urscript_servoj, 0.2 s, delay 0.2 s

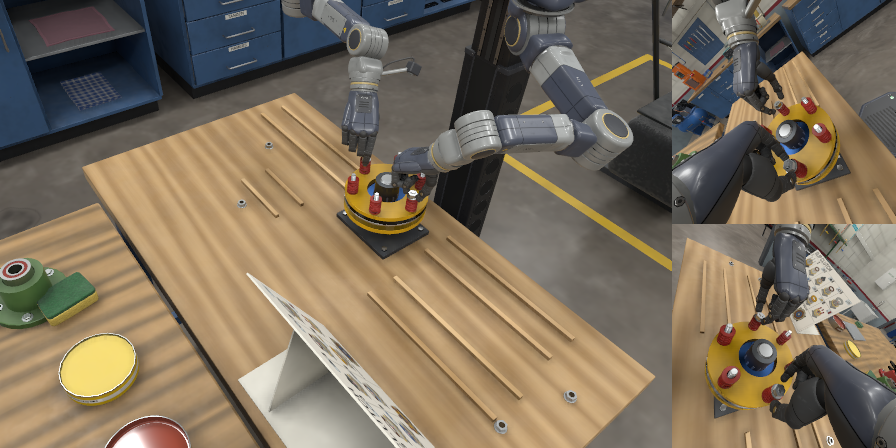R joints 6 86 -89 87 65 -60 37, 469 137 158, 0 0 -100, 65 76 0, 17, tips 15 24 124, 15 69 125, 6 43 74, -10 40 66, -21 39 60. L joints 66 73 -73 82 105 -88 -65, 468 290 159, 0 0 -100, -18 98 0, 8, tips 15 -30 124, 15 -63 126, 6 -44 74, -10 -40 66, -21 -39 59. Torso joints 622. Base. Camera 1129 872 896, -45 -56 -70, -80 59 4
servoj([0.1031, 1.4978, -1.5520, 1.5127, 1.1283, -1.0392, 0.6436]) # right
rq_move(209) # right
set_thumb([0.015, 0.024, 0.124]) # right
set_index([0.015, 0.069, 0.125]) # right
set_middle([0.006, 0.043, 0.074]) # right
set_ring([-0.010, 0.040, 0.066]) # right
set_little([-0.021, 0.039, 0.060]) # right
servoj([1.1507, 1.2796, -1.2785, 1.4289, 1.8304, -1.5425, -1.1323]) # left
rq_move(234) # left
set_thumb([0.015, -0.030, 0.124]) # left
set_index([0.015, -0.063, 0.126]) # left
set_middle([0.006, -0.044, 0.074]) # left
set_ring([-0.010, -0.040, 0.066]) # left
set_little([-0.021, -0.039, 0.059]) # left
set_torso([0.622])
set_base([0.000, 0.000, 0.0000])

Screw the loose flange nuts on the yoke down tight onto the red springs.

servoj([0.1022, 1.4979, -1.5520, 1.5121, 1.1282, -1.0395, 0.6438]) # right
set_middle([0.006, 0.044, 0.074]) # right
servoj([1.1528, 1.2778, -1.2790, 1.4278, 1.8290, -1.5432, -1.1354]) # left
rq_move(251) # left
set_thumb([0.015, -0.038, 0.125]) # left
set_index([0.015, -0.064, 0.126]) # left
set_base([0.000, 0.000, 0.0006])
